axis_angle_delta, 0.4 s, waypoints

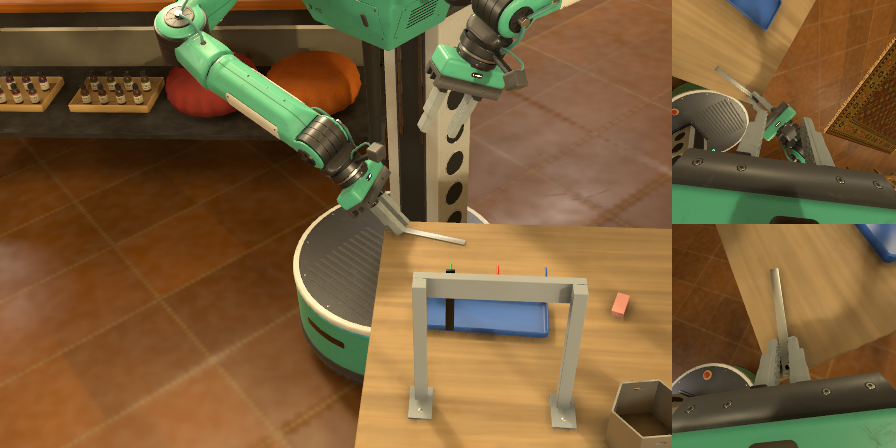R 357 365 16, -28 61 -74, 91 41 0, 11. L 362 464 273, 36 -26 -90, 80 -41 44, 41. Camera 1165 1168 986, -49 -59 -64, -73 68 -8

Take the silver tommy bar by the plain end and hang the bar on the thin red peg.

right position: 0.4 0.5 2.2; rotation: -0.51 -0.84 0.21 0.1; gripper: 0.0
left position: 0.0 0.0 0.0
